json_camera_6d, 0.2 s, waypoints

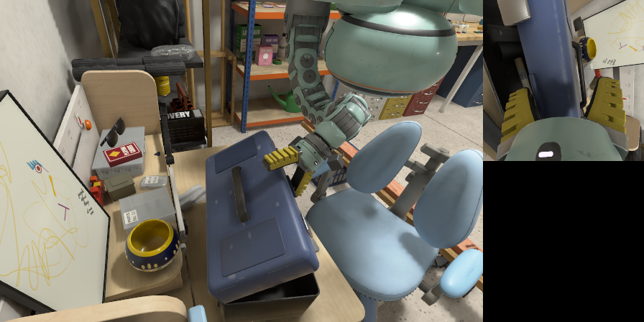R 87 43 572, -73 68 6, -58 -59 -56, 78. Camera 649, 6 -78 -63
{"arm": {"position": [0.087, 0.043, 0.572], "rotation": [0.344, 0.447, -0.826, -0.585, -0.586, -0.560], "gripper": 0.078}}

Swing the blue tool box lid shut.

{"arm": {"position": [0.124, 0.091, 0.615], "rotation": [0.426, 0.360, -0.830, -0.599, -0.575, -0.557], "gripper": 0.077}}
